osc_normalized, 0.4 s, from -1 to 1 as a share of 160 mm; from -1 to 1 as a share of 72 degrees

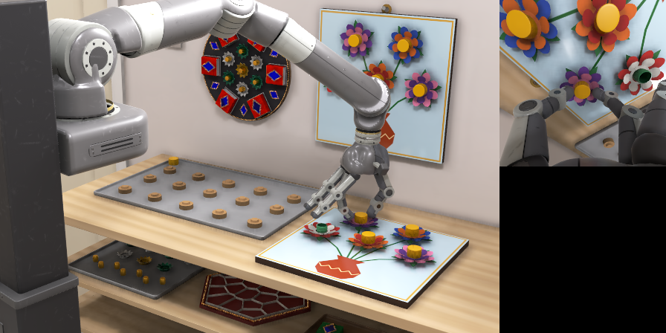R 704 -194 854, -2 2 -100, -85 53 3, 33, tips 0 -29 174, 30 126 156, 0 28 178, -30 123 159. Base. Camera -680 -1134 1527, 69 65 -32, 69 -72 1

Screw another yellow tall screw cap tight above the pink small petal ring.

[0.004, -0.001, 0.045, 0.000, 0.000, 0.000, 0.41, 0.000, -0.045, 0.010, 0.000, -0.006, 0.006, 0.000, 0.012, 0.000, 0.000, 0.000, 0.000, 0.000, 0.000, 0.000]
